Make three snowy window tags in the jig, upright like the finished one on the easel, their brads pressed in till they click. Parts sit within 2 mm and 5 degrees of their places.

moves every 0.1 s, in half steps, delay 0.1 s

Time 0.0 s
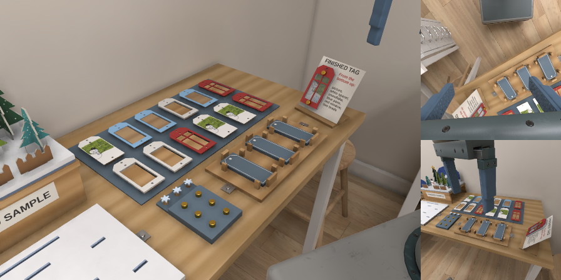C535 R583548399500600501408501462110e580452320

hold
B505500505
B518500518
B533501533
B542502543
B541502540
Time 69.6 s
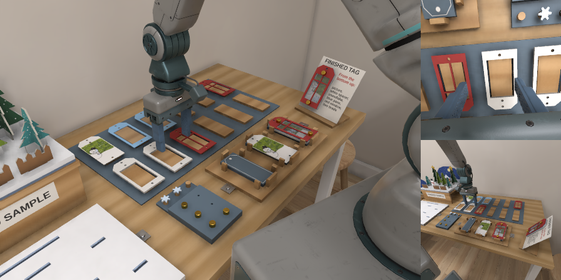C535 R478612411500600501435501424069e516484374

R489506500
hold
hold
hold
R502516496
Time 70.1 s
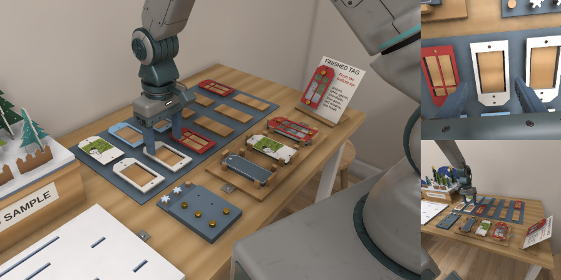C535 R476614411499600501435500424069e515485374

R502530494
R502534496
R501526498
R501514498
hold
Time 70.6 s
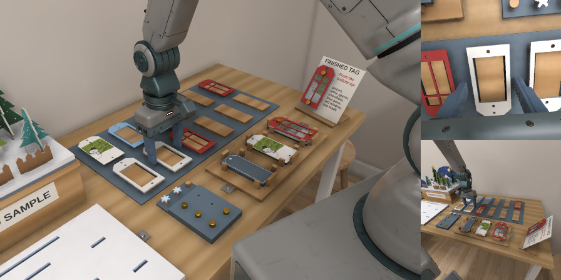C535 R476620410499600501435500424069e512489376

R500500500
hold
R500500500498500499486
hold
hold
hold
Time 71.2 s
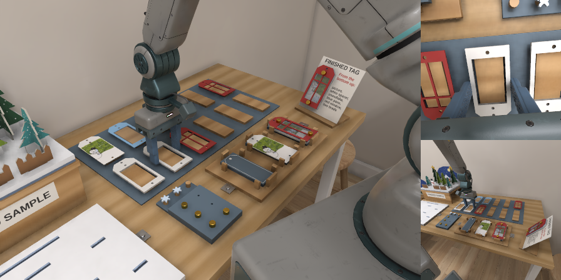C535 R476620410500600500435500424056e512489376

R500498500500500500497
R500490500
R504478502
R521464502
R542456504
R569462507
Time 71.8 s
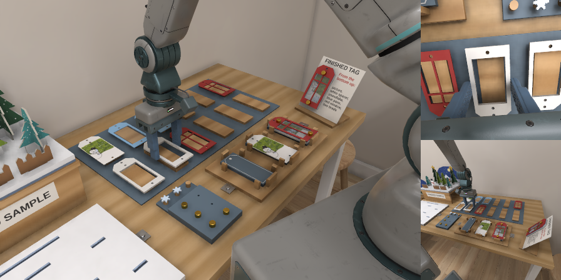C535 R478616410500600500435500424056e515486375

R591472509
R604486510
R606494511
R604498510
R604500510
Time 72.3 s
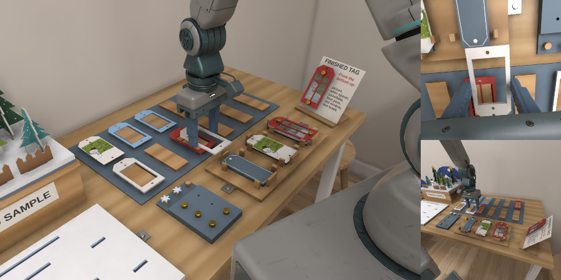C535 R501610413499600501435500424056e529477377

R606502511
R604504510
R596506509
R583510508502500501500
R562512506
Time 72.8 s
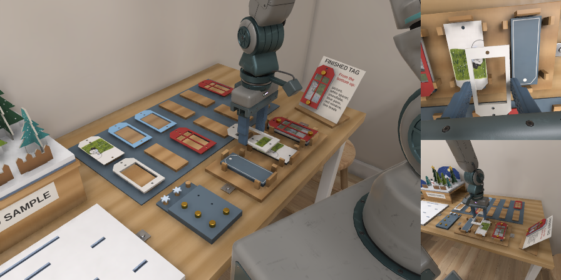C535 R528611416500600501435500424056e545473381

R542512504
R521508502
hold
hold
hold
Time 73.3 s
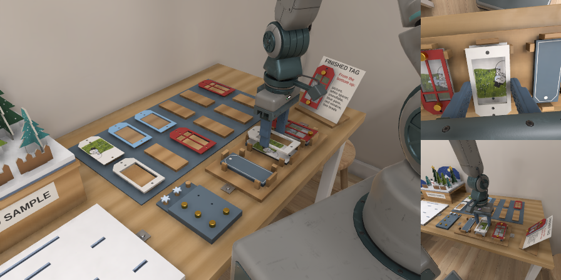C535 R538613417499600501435501424056e551474384

R500510500
R500520500499500497500
R500522500
R498518499
R501514498
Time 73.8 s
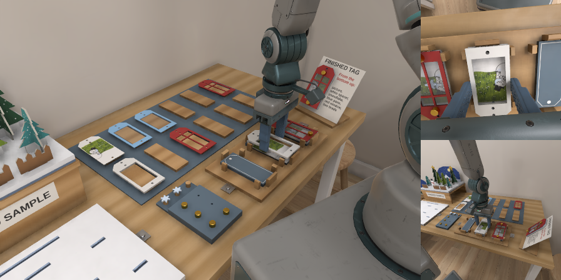C535 R538617417500600501435501424056e548477387

R500510500
R500506500
hold
hold
R500500500500500500508
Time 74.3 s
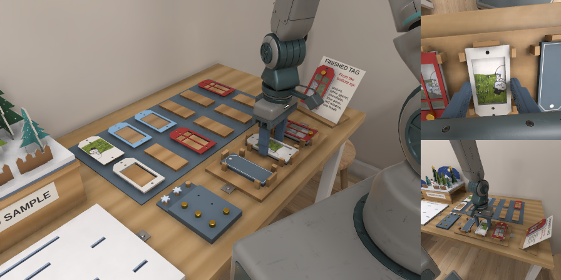C535 R538619417500600501435501424057e548478388

hold
hold
hold
R500492500
R500476500
R490466494
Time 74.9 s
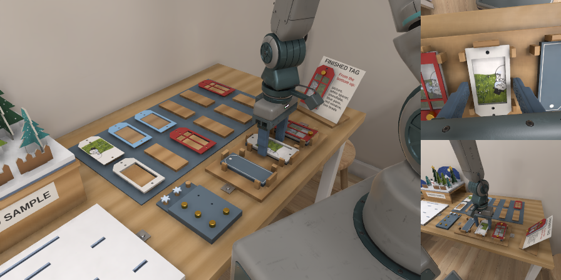C535 R538618417500600501435501424065e548477388

R472466480
R445472465
R425482450
R415490443
R413496443
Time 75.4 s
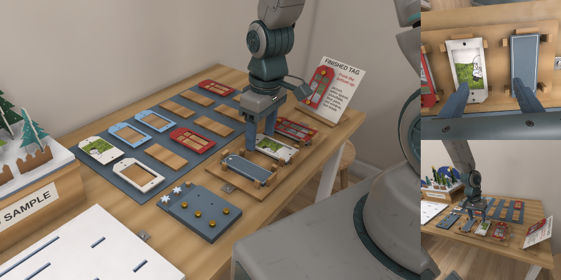C535 R527611410500600501435501424065e543471378

R411498442
R412500440
R411500442
R411502442
R416506446
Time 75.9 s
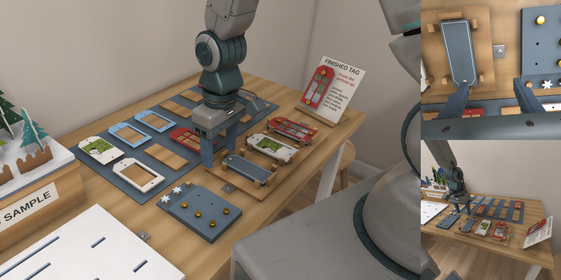C535 R504610394500600501435501424065e528471367

R424510449
R439512460501502503500
R456514471
R475512483
hold
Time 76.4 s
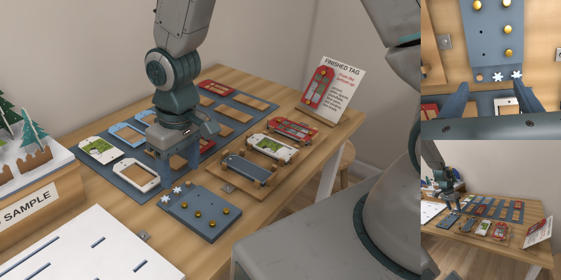C535 R486613382499600501434501425065e516475359

hold
hold
hold
R501504498500498500460
R502508496500498500460
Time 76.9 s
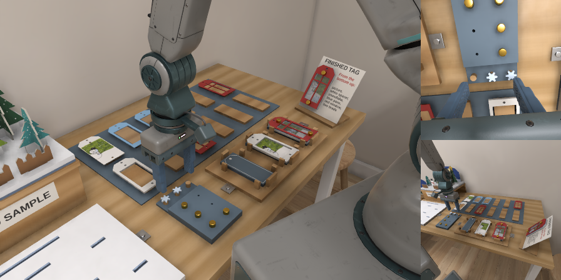C535 R484613381499600501434500425065e515476359

R502512496498498499469
R502514496
R503518499
R503518499
R500516500
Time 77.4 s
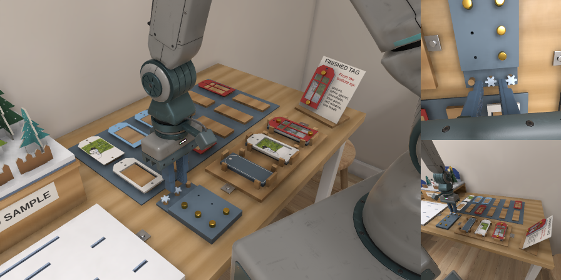C535 R485617380499600500435500424022e513478361

R500514500
hold
hold
R500500500
hold
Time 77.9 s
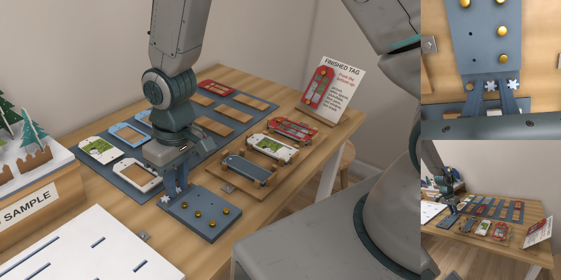C535 R485620380499600500435500424022e512480361

R500500500500500500493
hold
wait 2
R500498500
R500490500500500500497
R503478503
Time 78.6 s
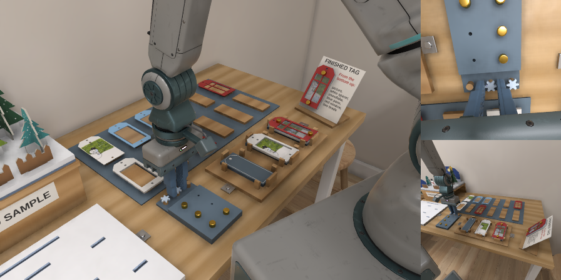C535 R485620380499600500435500424018e512479361

R519466512
R539460525
R561466540
R580476552
R589488558
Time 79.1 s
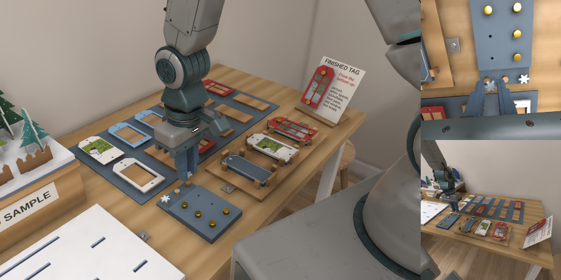C535 R492612385499600501435500424017e521473362

R590496559
R591500557
R592500560
R592502560
R589504558e552502537
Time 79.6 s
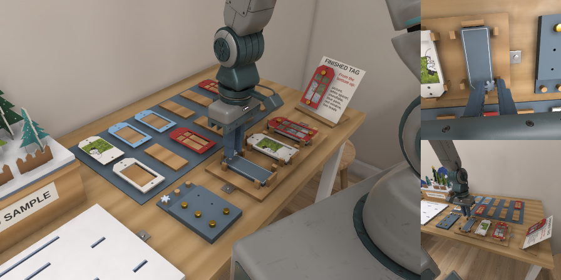C535 R516610401499600501435500424017e537471373

R582508553e546506534
R572510547e543510533
R555512535e534512529
R538514524e521510524
R517510511e507508514
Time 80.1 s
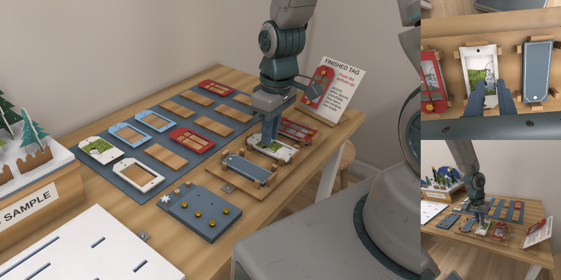C535 R537613415500600501435500424017e550473384

Re501502503
hold
R500498500
R500500500
R500510500
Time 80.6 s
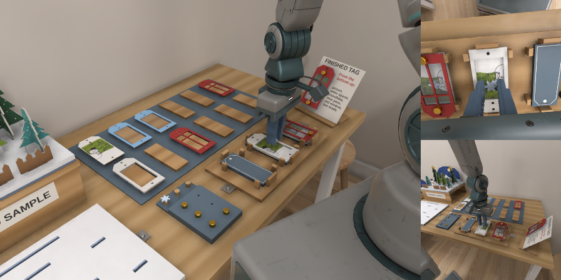C535 R539613416500600501435501424017e550474384

R501518498
R500520500500498500500
R500518500
R500514500
R500510500
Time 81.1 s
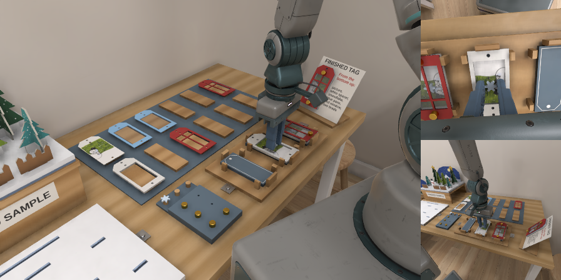C535 R539617416500600501436501423017e549476387

hold
R500502500
hold
hold
R500500500500500500505
hold
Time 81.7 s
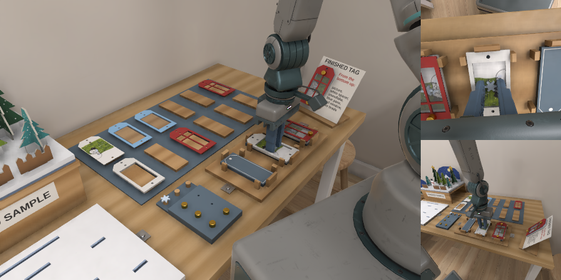C535 R539619416500600501436501423017e549477388

hold
hold
R500496500
R500488500
R497476501
R477468510
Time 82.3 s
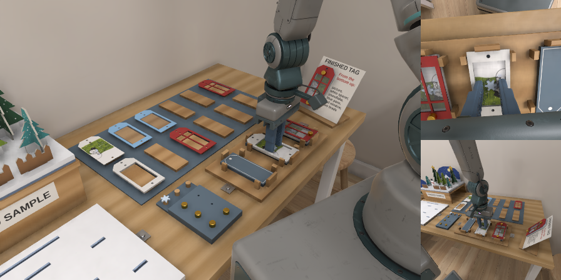C535 R539617416500600501436501423022e549476386

R452466521
R423474535
R404484545500502500500
R396492548
R395498550
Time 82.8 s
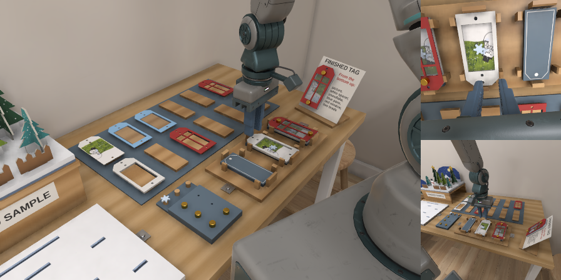C535 R524610422500600501436501424022e543475383

R395500550
R393502549
R393502549
R394500547
R395502550
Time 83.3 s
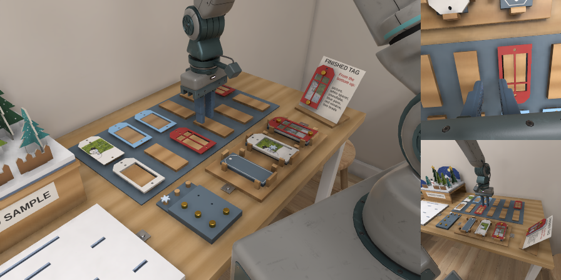C535 R496610435500600501435500424022e528486387

R396504548
R404510545
R415516539
R437520528
R459518520
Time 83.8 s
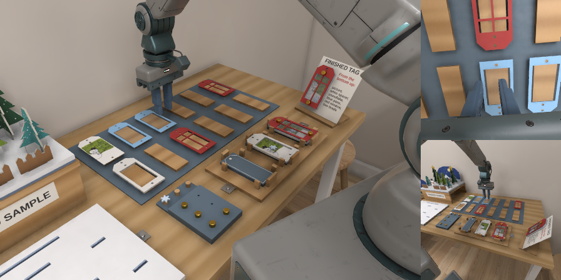C535 R470612447500600500435500424022e516503391

R481510509
hold
hold
hold
hold
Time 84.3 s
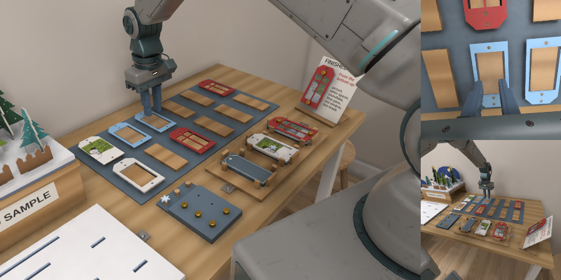C535 R464614449500600501435500424022e513509392

R500504500500500500540
R501508498500500500540
R501512498500500500534
R501514498
R501516498
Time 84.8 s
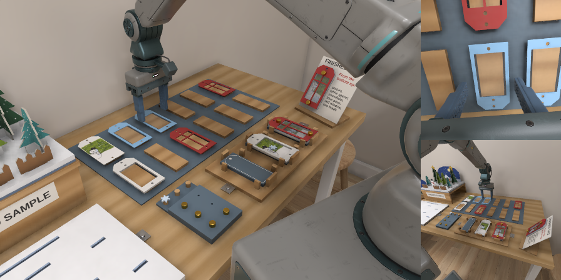C535 R464617449500600501435500424068e512510393

R501518498
R501518498
R500516500
R500508500
hold
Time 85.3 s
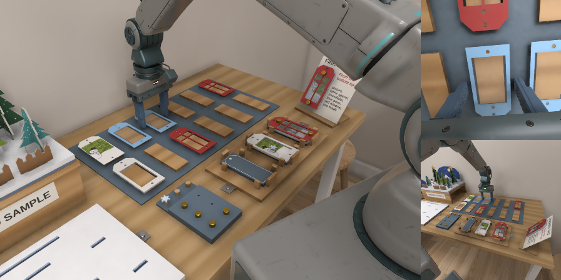C535 R464621449500600501435500424068e512512393

hold
hold
R500500500502500501486
hold
hold
hold
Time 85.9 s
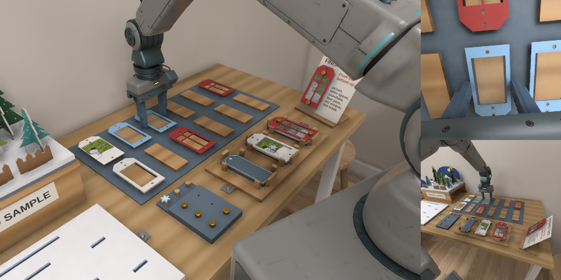C535 R464621448499600502435501424056e512512393

R502498501
R502488501
R503476499
R519464491
R542456483
R570460471
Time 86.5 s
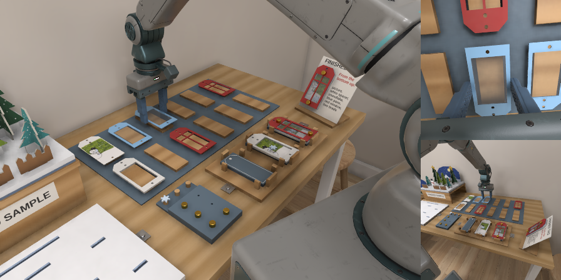C535 R466616448499600502435501424057e513508392

R592472460498500499500
R603486454
R606494453
R606498453
R606498453
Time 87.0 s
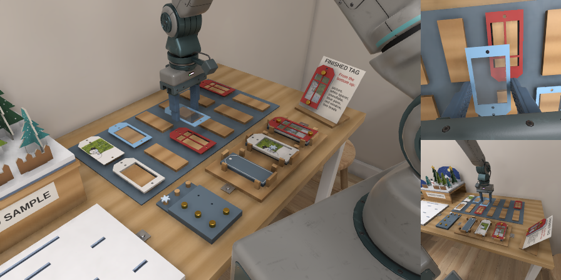C535 R489610438499600501435501424057e525489388

R606498453
R605500455
R603500454
R603502454
R595504457
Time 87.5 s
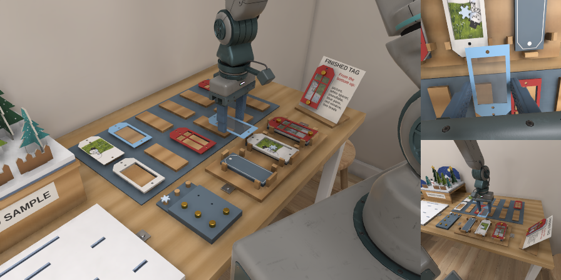C535 R517610426499600501435501424057e540477384

R585508461
R563512472
R543512481
R521506491
hold
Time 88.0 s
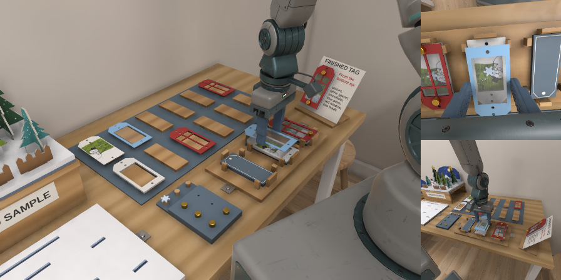C535 R537613417500600501435501424057e550474384

R500500500
hold
R500502500
R500508500
R500516500
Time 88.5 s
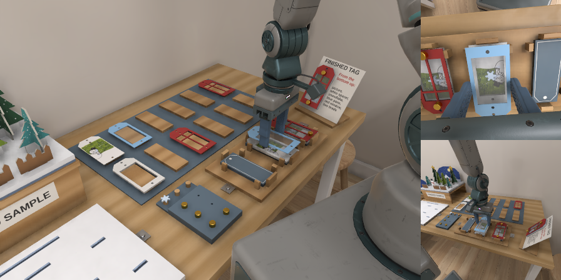C535 R537613417500600501435501424057e550474384

R500520500
R500518500
R500512500502500501500
R500508500
hold
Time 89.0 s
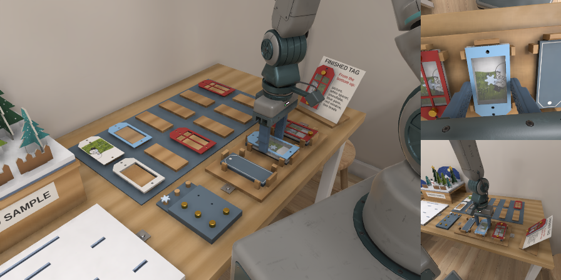C535 R537617417500600502435501424057e549476387

R500502500
hold
hold
R500500500500500500512
hold
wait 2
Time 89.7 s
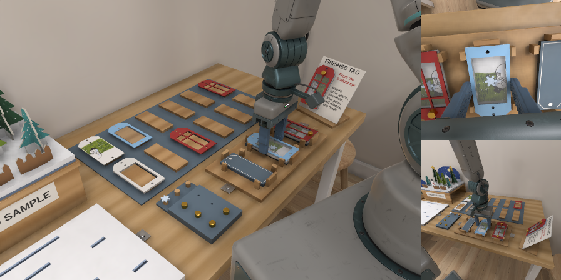C535 R537618417500600502435501424057e549477387

hold
hold
R500498500
R500488500
R498478504
R493470523
